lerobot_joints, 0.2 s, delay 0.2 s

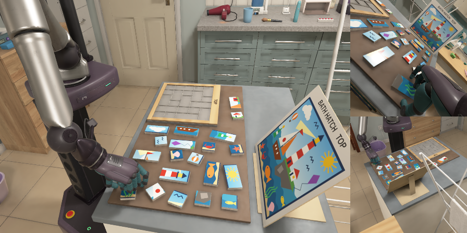R joints 42 46 7 101 58 36 -122, 498 -191 17, 0 0 -100, 82 57 0, 39, tips 15 10 115, 15 84 116, 6 43 74, -10 40 66, -22 39 60. Torso joints 719. Camera 883 -477 579, -48 66 -58, 83 55 -5
{"j1.pos": 42.4, "j2.pos": 46.0, "j3.pos": 6.8, "j4.pos": 101.1, "j5.pos": 58.3, "j6.pos": 36.2, "j7.pos": -122.0, "grip.pos": 41, "thumb_x.pos": 15.4, "thumb_y.pos": 9.6, "thumb_z.pos": 115.2, "index_x.pos": 15.5, "index_y.pos": 84.5, "index_z.pos": 116.4, "middle_x.pos": 6.0, "middle_y.pos": 43.4, "middle_z.pos": 74.1, "ring_x.pos": -9.7, "ring_y.pos": 39.9, "ring_z.pos": 66.0, "little_x.pos": -21.6, "little_y.pos": 38.8, "little_z.pos": 59.6, "t1.pos": 718.7}

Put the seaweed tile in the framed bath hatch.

{"j1.pos": 42.5, "j2.pos": 46.3, "j3.pos": 6.9, "j4.pos": 100.9, "j5.pos": 58.3, "j6.pos": 36.0, "j7.pos": -122.2, "grip.pos": 41, "thumb_x.pos": 14.4, "thumb_y.pos": 9.6, "thumb_z.pos": 116.0, "index_x.pos": 14.5, "index_y.pos": 84.4, "index_z.pos": 116.1, "middle_x.pos": 6.0, "middle_y.pos": 43.4, "middle_z.pos": 74.0, "ring_x.pos": -9.8, "ring_y.pos": 39.9, "ring_z.pos": 65.9, "little_x.pos": -21.2, "little_y.pos": 38.9, "little_z.pos": 60.2, "t1.pos": 718.6}
